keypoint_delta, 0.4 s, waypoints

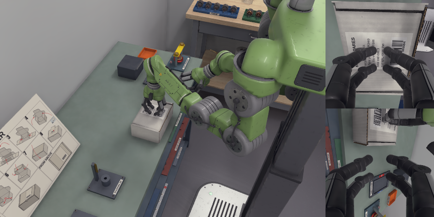R 109 911 1057, -69 71 12, -70 -70 14, 22, tips 19 -19 147, 18 19 147, -18 19 147, -18 -20 147. L -20 977 976, -1 100 1, 94 1 -34, 10, tips 18 13 147, 18 -13 146, -18 -13 146, -18 14 146. Base. Camera 1921, 2 70 71, 100 -2 0

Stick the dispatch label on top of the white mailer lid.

R498501501498496500504503499i500500500m500501500r500500500 L518493493506499496498499500t500501500i500500500m500499500r500500500 B500500500
